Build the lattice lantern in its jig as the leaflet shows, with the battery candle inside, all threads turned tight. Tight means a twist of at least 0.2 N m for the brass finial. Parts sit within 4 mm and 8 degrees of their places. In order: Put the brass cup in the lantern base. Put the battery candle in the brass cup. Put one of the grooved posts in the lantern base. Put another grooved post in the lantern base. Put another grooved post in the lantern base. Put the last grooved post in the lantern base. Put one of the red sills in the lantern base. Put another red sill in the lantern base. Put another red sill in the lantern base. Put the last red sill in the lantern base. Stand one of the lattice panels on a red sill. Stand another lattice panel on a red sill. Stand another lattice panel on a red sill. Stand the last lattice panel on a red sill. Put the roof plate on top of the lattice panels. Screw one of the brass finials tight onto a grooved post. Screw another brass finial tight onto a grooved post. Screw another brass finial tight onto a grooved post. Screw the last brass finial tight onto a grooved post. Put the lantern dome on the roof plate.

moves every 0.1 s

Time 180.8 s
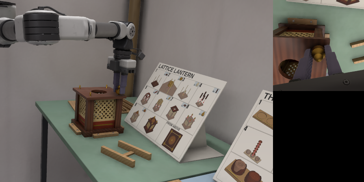C513 R490567529500600500570500429025e437510457

R500502500500558499500
R500502500499559500500
R500502500500559500500e500495501
R500502500500559500500
R500502500500559500500
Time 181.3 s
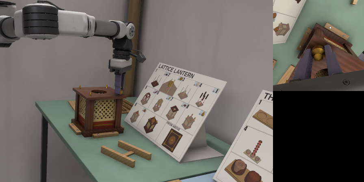C513 R490567529500600500459500409025e436506457

R500502500500558500500
R500502500499558500500
R500502500499559500500
R500502500500555500500e499493501
R500502500500534500500
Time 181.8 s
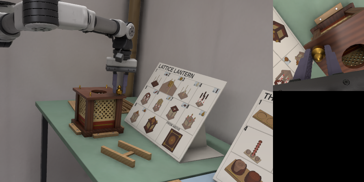C513 R490567529501600500400501493025e436501458

R500502500500512500500
hold
R500502500500500500500
R500500500
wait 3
R500501500500499500510
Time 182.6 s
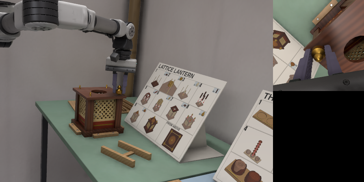C513 R490567529501600500400501504025e436500458

R500502500500499500508
R500502500500499500500
R500502500500494500500
R500500500500474500500
R500500500500454500500
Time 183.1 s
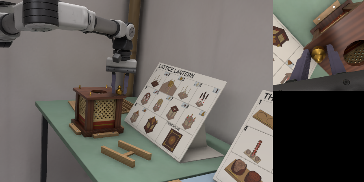C513 R490568529501600500401501487033e436501458

R500500500500444500500
R500500500500442500500
R500500500500442500500e502512499
R500500500500441500500
R500500500500441500500
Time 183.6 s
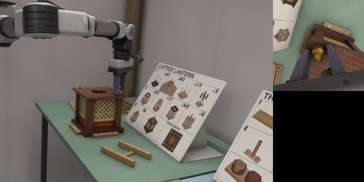C513 R490568529501600500465500406033e436507457

R500500500500442500500
R500500500500442500500
R500500500500441500500
R500500500500441500500e502509501
R500500500500442500500
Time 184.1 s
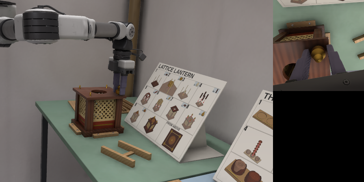C513 R490568529501600500568500426033e437510457

R501500500500442500500
R500500500500442500500
R500500500500442500500
R500500500500441500500
R500500500500441500500e501508500
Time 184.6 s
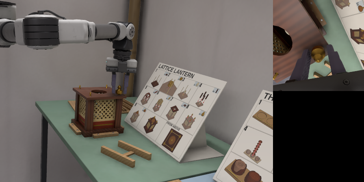C513 R490568529501600500596499526033e437513457

R500500500500442500500
R500500500500442500500
R500500500499441500500
R500500500499441500500
R500500500500442501500e502507502
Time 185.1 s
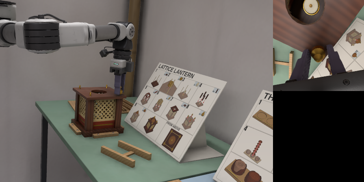C513 R490567529501600499520500598033e437516457

R500500500500442501500
R500500500500446500500
R500500500500466500500
R500501500500488500500
R500500500500498500500
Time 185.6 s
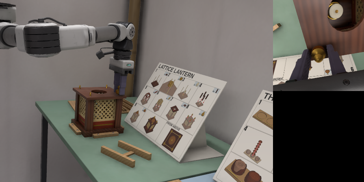C513 R490568529500600500449500586033e438518457

R500500500
R500500500500500500486
hold
hold
hold
hold
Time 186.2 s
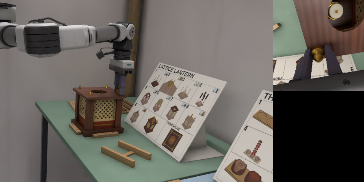C513 R490568529500600500449501586025e438518457

hold
R500500500500504500500
R500500500500525500500
R500500500500547500500
R500500500500556500500
